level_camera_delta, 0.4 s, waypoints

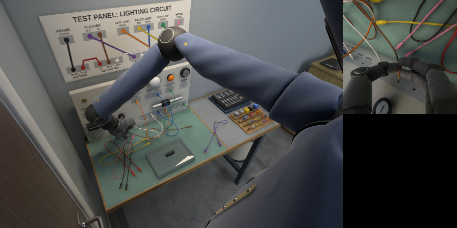R -243 859 783, 13 82 56, -80 42 -43, 0, tips 0 -12 159, 15 4 161, -15 11 160. Base. Camera 912, 2 68 74, 100 -3 0

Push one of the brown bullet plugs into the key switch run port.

R495495506500500500500t500518487i500485490m500483491 B500500500
